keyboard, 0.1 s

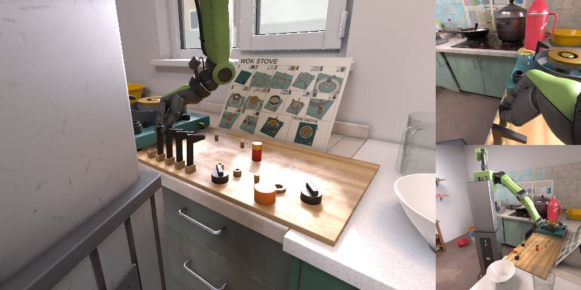R -155 195 656, -38 82 -42, -74 -1 67, 4, tips 15 35 125, 24 53 126, 6 55 125, -10 41 64. Base. Camera 1097, -1 35 94, 100 2 0

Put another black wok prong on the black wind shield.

> r1 s1 q1 x4 middle 0 -1 0 ring 0 0 -2
